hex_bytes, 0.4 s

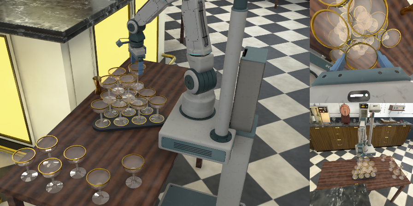R -83 758 1504, -1 100 0, -41 0 91, 85. Base. Camera 1015, 1 54 84, 100 -1 0

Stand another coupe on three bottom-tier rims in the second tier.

8567E58B38008008003D9800800800
